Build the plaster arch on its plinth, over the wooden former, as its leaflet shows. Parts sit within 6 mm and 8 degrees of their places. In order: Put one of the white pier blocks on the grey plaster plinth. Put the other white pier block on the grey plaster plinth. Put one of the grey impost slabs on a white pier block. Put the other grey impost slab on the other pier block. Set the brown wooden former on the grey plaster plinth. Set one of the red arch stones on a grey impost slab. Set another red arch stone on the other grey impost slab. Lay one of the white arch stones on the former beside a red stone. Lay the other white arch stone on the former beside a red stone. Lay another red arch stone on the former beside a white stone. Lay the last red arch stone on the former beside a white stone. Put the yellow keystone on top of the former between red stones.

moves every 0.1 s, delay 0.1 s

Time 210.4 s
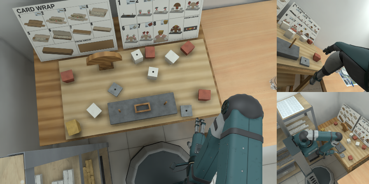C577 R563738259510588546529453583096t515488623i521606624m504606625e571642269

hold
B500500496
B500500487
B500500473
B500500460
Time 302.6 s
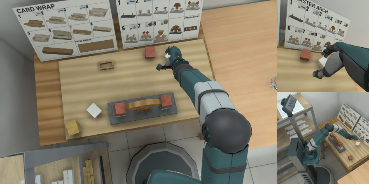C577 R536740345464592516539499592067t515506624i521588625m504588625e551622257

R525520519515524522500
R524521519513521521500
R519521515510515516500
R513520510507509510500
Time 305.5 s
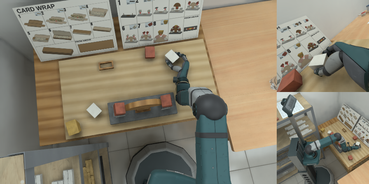C577 R547762355441534573578500563048t515514625i521577626m504577626e556662274

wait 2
Rt501507499i500495499m500497499
Rt501514498i500491499m500495499
Rt502521496i499487497m500492498
R500497500
R499481500499499498500t502522496i499485497m500491498
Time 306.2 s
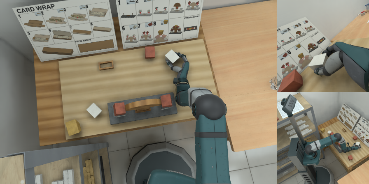C577 R547762355441532574578500563045t515516624i521575625m504576625e556664274

R498463498498499496500
R492448491496497493500t501522496
R484443482493494490500
R475446473492492488500
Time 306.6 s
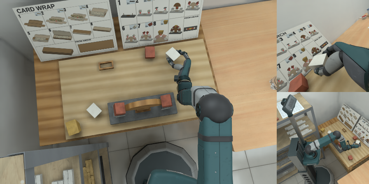C577 R546749354441538571576498565045t515516624i521575625m504575625e556649271

R468453466492489487500
R463460461492487486500
R460466459491486486500
R459471457491484486500
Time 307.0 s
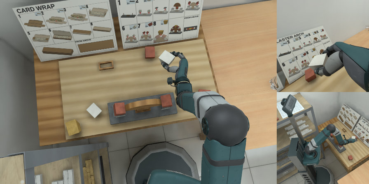C577 R534730340441557557565492575045t515516624i521575625m504575625e551622257

R458474456492483485500
R457477456493482485500
R457479456493481486500
R456480455493480486500
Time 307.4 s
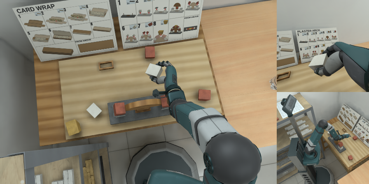C577 R518719321444575536544490589045t515516624i521575625m504575625e545605240

R456481455494479486500
R455484455495478487500
R455489455495478488500
R457501457496479489500
